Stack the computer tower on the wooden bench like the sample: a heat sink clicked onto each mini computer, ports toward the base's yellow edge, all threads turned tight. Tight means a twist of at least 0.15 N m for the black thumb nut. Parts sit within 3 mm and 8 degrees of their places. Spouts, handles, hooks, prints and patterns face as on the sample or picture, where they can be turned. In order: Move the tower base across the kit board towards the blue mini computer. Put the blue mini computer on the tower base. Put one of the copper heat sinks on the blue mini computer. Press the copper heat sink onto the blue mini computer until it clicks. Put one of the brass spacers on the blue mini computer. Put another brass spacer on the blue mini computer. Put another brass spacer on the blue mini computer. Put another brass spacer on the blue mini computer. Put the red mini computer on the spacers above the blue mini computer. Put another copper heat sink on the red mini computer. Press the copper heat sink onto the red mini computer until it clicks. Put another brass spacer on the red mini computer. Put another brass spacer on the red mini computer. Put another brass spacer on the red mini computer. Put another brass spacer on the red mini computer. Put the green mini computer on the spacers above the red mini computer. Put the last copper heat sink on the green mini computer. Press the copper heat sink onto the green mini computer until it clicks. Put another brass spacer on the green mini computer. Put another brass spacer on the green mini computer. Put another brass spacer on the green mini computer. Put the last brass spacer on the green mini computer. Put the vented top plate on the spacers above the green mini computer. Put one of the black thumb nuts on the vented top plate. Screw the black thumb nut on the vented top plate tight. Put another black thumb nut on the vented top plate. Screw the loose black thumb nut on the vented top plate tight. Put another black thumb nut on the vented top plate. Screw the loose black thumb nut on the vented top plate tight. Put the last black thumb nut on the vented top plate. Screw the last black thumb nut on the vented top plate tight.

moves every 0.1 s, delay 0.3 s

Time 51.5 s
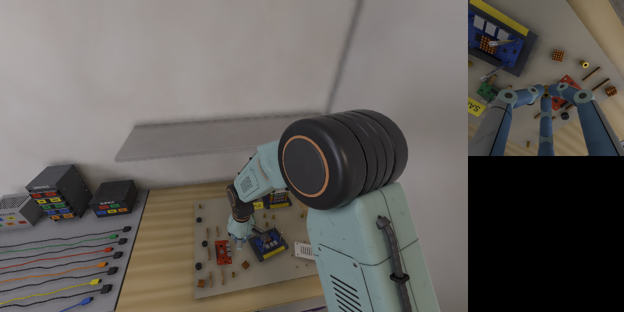C534 R513654346500600501408500461008t500489646i510506646m489506646e536527292

R545488522499506500500
R545489523500506499500
R544492521500506499500
R538497518500505499500
R525506513500504499500
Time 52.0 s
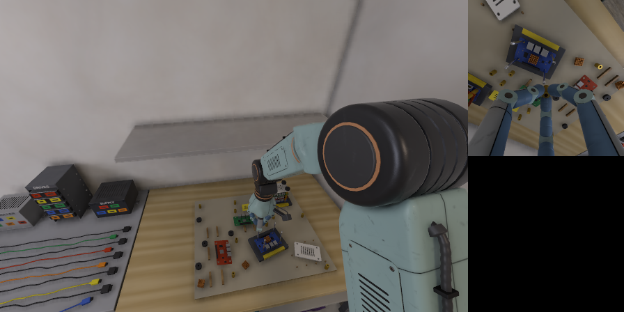C534 R534644357500600500404500471008t500489646i510506646m489506646e546524291

R513513506
R504510502
R501504501
hold
hold
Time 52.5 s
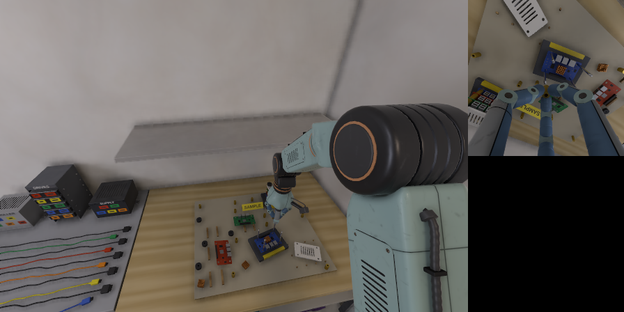C534 R546646362500600500403500476008t500489646i510506646m489506646e550527296

hold
R500502500
R500504500
R501504500501501501500
R501504500
R500504500
R500505500
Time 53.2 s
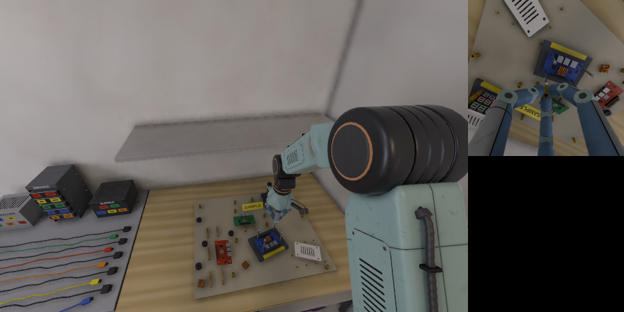C534 R546647362500600500403500477008t500489646i510506646m489506646e550528297

R500505500
R500504500i495498498m506496497
hold
R500501500
hold
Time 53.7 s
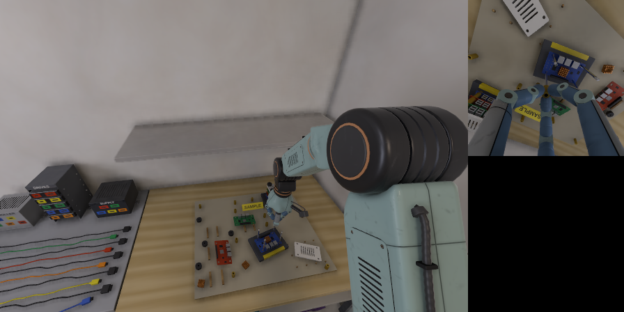C534 R546650362499600501403500477008t500489646i510506646m489506646e550529298

hold
R500507500
R500515500
R500521500
R500523500
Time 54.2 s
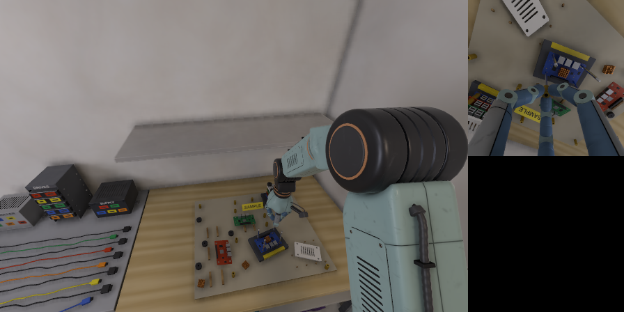C534 R546651363499600501403500477008t500489646i510506646m489506646e550529299

R500524499
R500524500
R500520500
R500515500
R500508500
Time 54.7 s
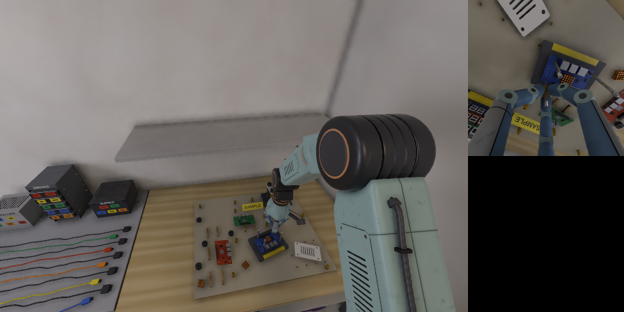C534 R546663362499600501403500477008t500489646i510506646m489506646e550535306

hold
hold
R500500500
Rt500503499i496497498m504497498
Rt500501499i499499499m502499499
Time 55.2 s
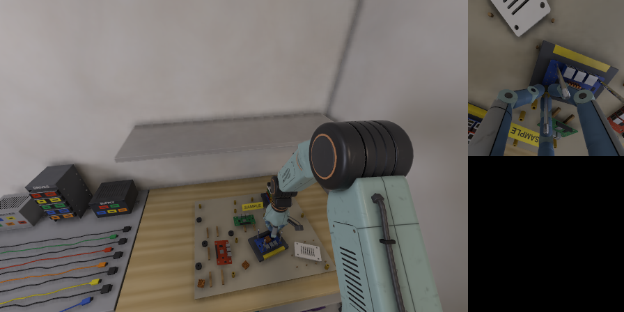C534 R546668362499600501403500477008t500489646i510506646m489506646e549537308

R500499500t500499500i501501500m499501500
Rt500497500i503502500m497502500
Rt500495500i504503500m496502500
Rt500493500i505503500m495503500
Rt500495500m496502500
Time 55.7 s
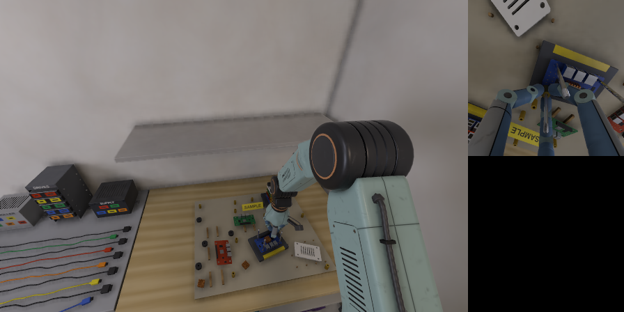C534 R546668362499600501403500477011t500487646i512507646m488507646e549537308

R500498500t500497500
R500489500
R500478500
R500467499i501500500
R500458500
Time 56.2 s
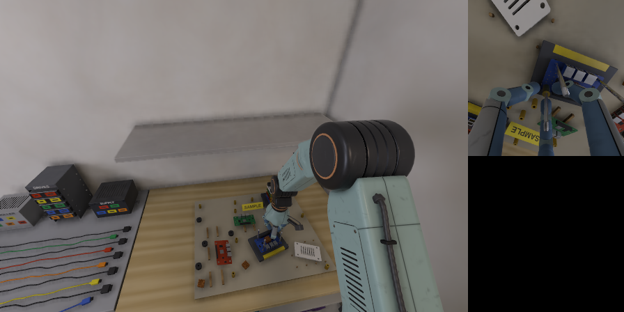C534 R546666362499600501403500477023t500480646i517510646m483510646e550536307

R500460503
R501466507
R504482516
R505498524
R506516531
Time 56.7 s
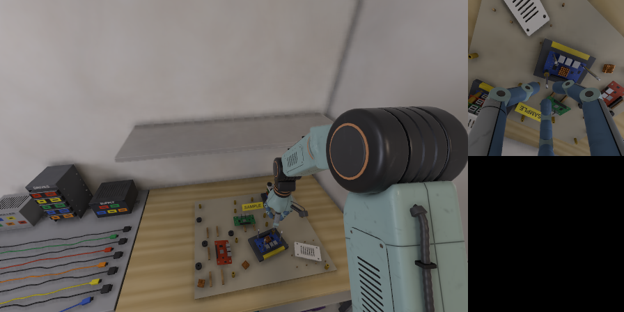C534 R547646364499600501403500477024t500480646i517510646m483510646e550528297

R507527535
R507532532
R506532527500500499500
R504527518
R502521510
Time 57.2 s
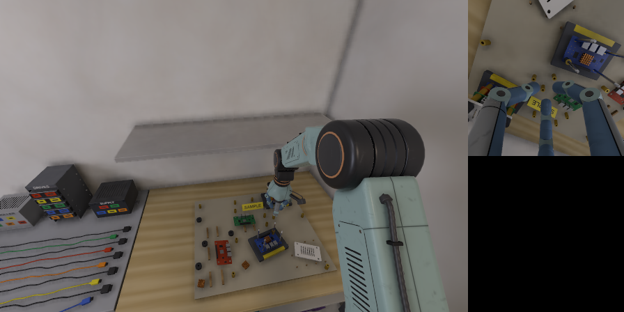C534 R550653378499600500403500477024t500480646i518510646m483510646e551536307

R501512504
hold
hold
hold
R500511500
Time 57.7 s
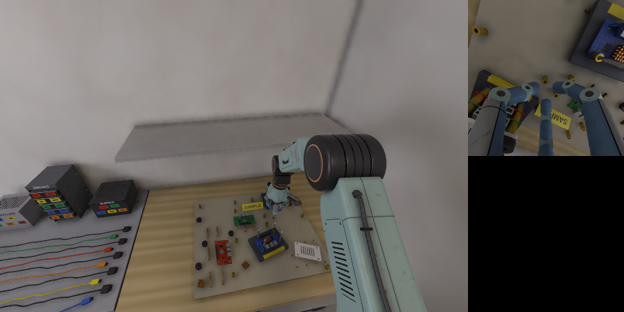C534 R552664385500600500403500477024t500480646i518510646m483510646e552547317

R501522501
R501524501
R500520500
R500511499
hold
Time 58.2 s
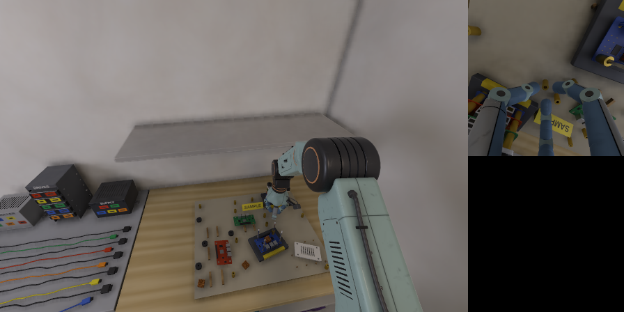C534 R552671386500600500403500477024t500480646i518510646m483510646e552551320

R500500500
hold
Rt500505500i496498500m504498500
Rt500509500i492495500
Rt500504500i496498500m504498500
Rt500504500i496498500m504497500
Rt500503500i497498500m504497500
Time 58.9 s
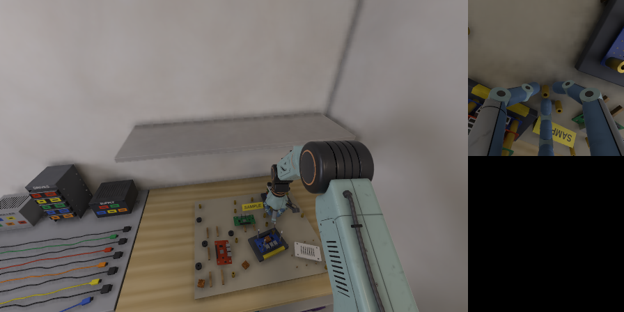C534 R552674385500600500403500477020t500483646i516509646m484509647e552553321

Rt500501500i499500500m501499500
Rt500503498i495497497m505497497
Rt500505497i493496496m507496496
R500498500i494497497
R500490499500501500500t500505498i494497497
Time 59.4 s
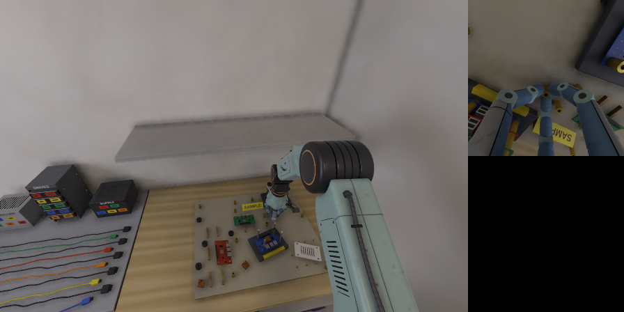C534 R552674385500600500403500477010t500488647i511506647m488507647e552553321

R498480497500502500500
R492471490500506500500
R486466482500510500500
R482468475500513500500
R480471471499516501500
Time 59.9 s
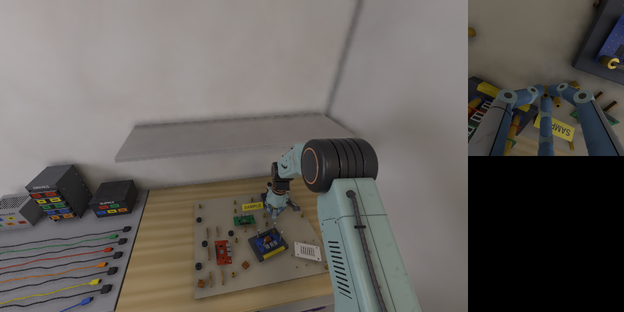C534 R551668384500600500402500480008t500489646i510506646m489506646e551547317

R479475470499517501500
R479478471499516500500
R479479471499516500500
R478481470499517500500
R481486474499515501500
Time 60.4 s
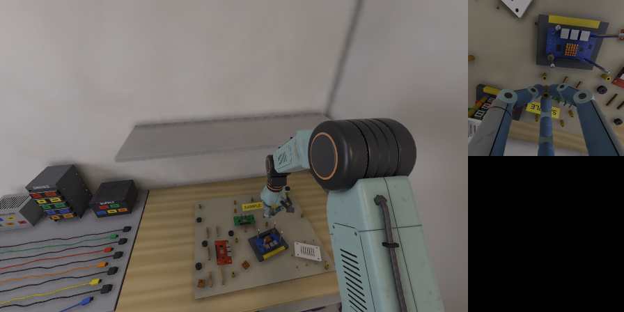C534 R540652370500600501400500507008t500489646i510506646m489506646e547532302

R485492479500512501500
R490500486500508500500
R494507492499504500500
R497507496
hold
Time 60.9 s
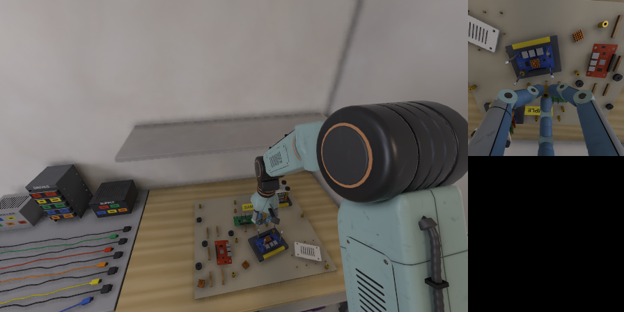C534 R531644357500600501405500532008t500489646i510506646m489506646e544525292

R500500500i495496498
hold
hold
R500502501500501500500
R500504501
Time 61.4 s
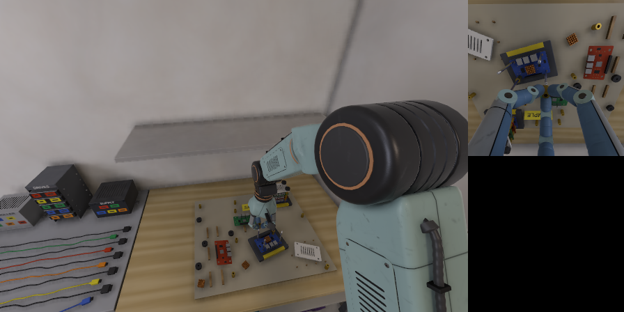C534 R529646355500600500407500536008t500489646i510506646m489506646e544525292

R500505501
R500504500
R500504500
R500505500
R500505500
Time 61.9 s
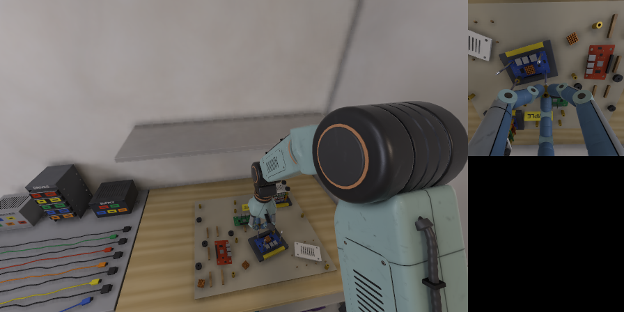C534 R529648355500600500407500537008t500489646i510505646m489507646e543526293

R500504500
hold
R500501500
hold
hold
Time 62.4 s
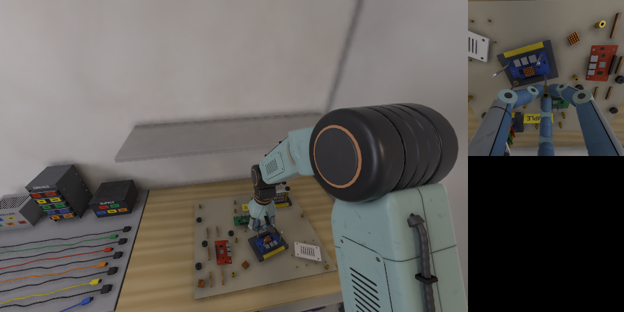C534 R529650355500600500407500537008t500489646i510505646m489506646e543527294

R500507500
R500515500
R500521500
R500524500501500500500i494497497m506495497
R500524500
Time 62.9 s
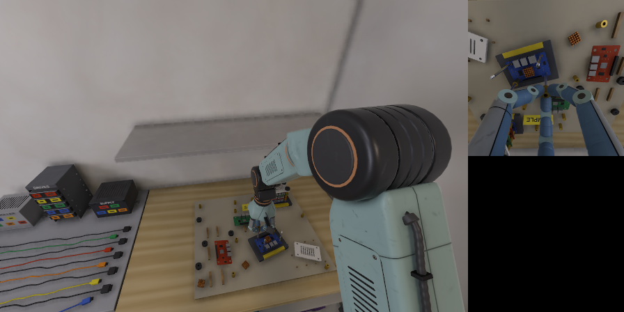C534 R529654355500600500407500537008t500489646i510505646m489506646e542528296

R500523500
R500520501
R500516501
R500508500
hold
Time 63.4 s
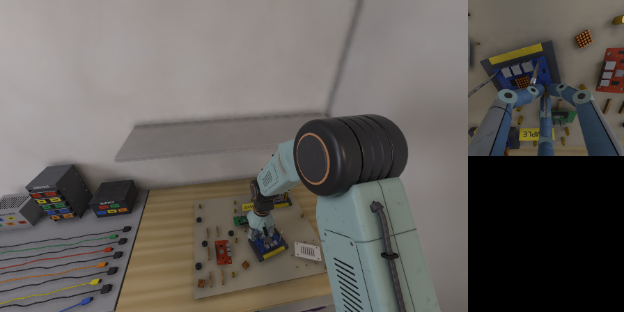C534 R529666355500600500407500536008t500488646i510506646m489506646e541534303

hold
Rt500502499i497498499m503498499
R500499501t500499500i500499500m501500500
Rt500498500i502501500m498501500
Rt500496500i503502500m496502500
Rt500494500i506504500m494503500
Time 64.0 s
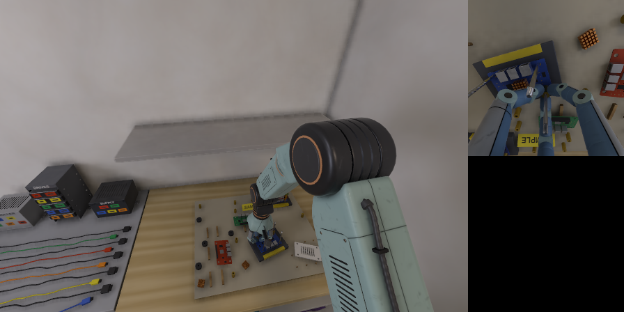C534 R529668355500600501407500536009t500487646i510506647m488506647e541535305

Rm496503500
R500499500t500496500i504503500m497502500
R500490499
R500479499
R500466500
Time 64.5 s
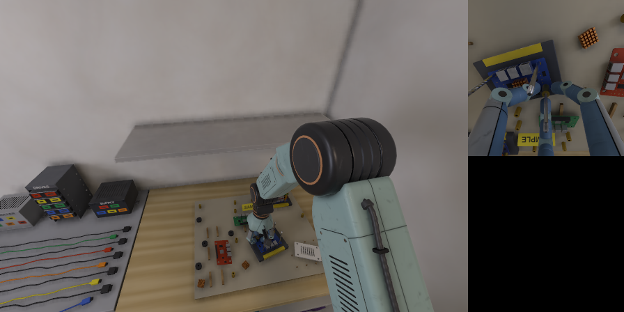C534 R529668355500600501407500537022t500481647i517509647m483509647e541535304

R500457500
R501455500
R501461502
R503475510499501500500
R506491518499502500500
